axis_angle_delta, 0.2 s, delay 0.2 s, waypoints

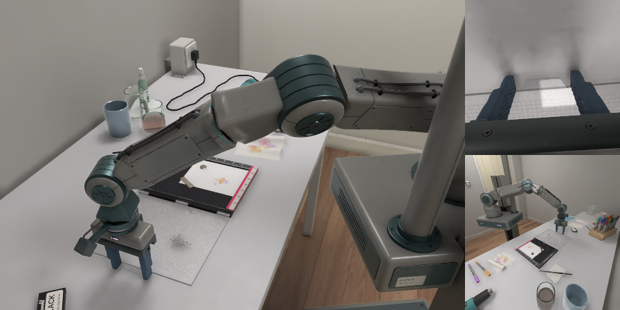R 11 665 776, 1 -1 -100, 46 89 0, 62. Camera -556 511 1428, 82 -7 -57, -9 -100 0

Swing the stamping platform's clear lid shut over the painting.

position: 0.1 -0.1 -0.7; rotation: -0.25 0.48 0.84 0.5
